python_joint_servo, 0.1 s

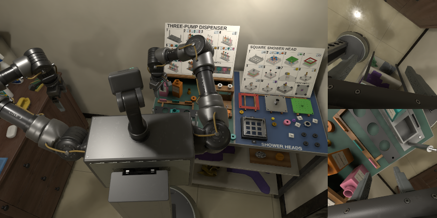R joints 108 1 -122 87 -59 19 120, 540 -41 998, 0 1 -100, -84 54 0, 50. L joints 149 60 -132 128 -84 28 -113, 380 421 1166, 0 0 -100, 99 16 0, 110. Torso joints 798. Base. Camera -353 -112 2057, 59 4 -81, -1 -100 -6
right.servo_j([1.877, 0.010, -2.126, 1.521, -1.025, 0.333, 2.093])
right.gripper.move(0.050)
left.servo_j([2.600, 1.051, -2.304, 2.226, -1.464, 0.480, -1.966])
left.gripper.move(0.110)
torso.move(0.798)
base.move(0.000, 0.000, 0.000)

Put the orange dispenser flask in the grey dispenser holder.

right.servo_j([1.875, 0.008, -2.125, 1.517, -1.028, 0.334, 2.100])
left.servo_j([2.600, 1.052, -2.305, 2.225, -1.464, 0.480, -1.967])
